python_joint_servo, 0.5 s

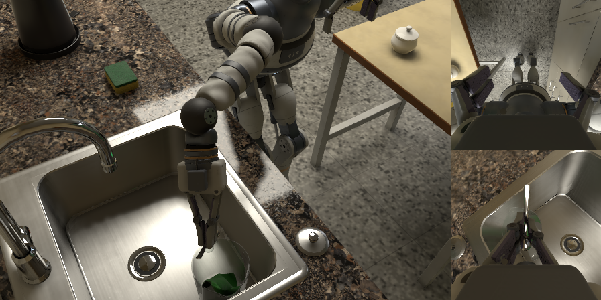R joints 144 5 -70 66 84 -53 -36, 573 -572 225, 61 -29 -74, -59 -79 -18, 5. L joints 160 10 97 85 -43 -106 85, 281 -7 344, 0 0 -100, 0 -100 0, 120. Torso joints 377. Camera 950 -754 960, -56 33 -76, 50 86 1
right.servo_j([2.513, 0.094, -1.219, 1.157, 1.464, -0.927, -0.621])
right.gripper.move(0.005)
left.servo_j([2.794, 0.177, 1.688, 1.483, -0.751, -1.844, 1.477])
left.gripper.move(0.120)
torso.move(0.377)

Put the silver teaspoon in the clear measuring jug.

right.servo_j([2.500, 0.079, -1.178, 1.162, 1.543, -0.861, -0.768])
right.gripper.move(0.000)
left.servo_j([2.796, 0.177, 1.689, 1.482, -0.751, -1.845, 1.477])
